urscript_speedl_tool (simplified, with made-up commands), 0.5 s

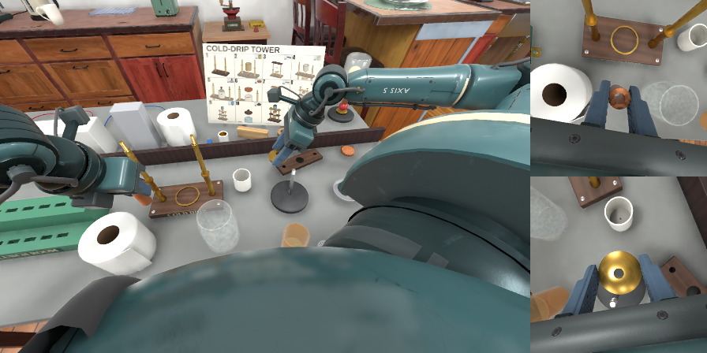R 33 364 385, -45 89 2, 4 -1 100, 50. L -251 313 227, -2 91 42, 100 0 4, 22. Base. Head -38 50. Camera 540, 0 77 64, 100 0 0

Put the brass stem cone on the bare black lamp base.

right: speedl(in_tool([-0.074, -0.032, -0.017, 0.02, 0.00, -0.02]), a=5)
right: rq_move(149)
left: speedl(in_tool([0.000, 0.000, 0.000, 0.00, 0.00, 0.00]), a=5)
left: rq_move(218)
set_base([0.000, 0.000, 0.000])
set_head([0.00, 0.00])
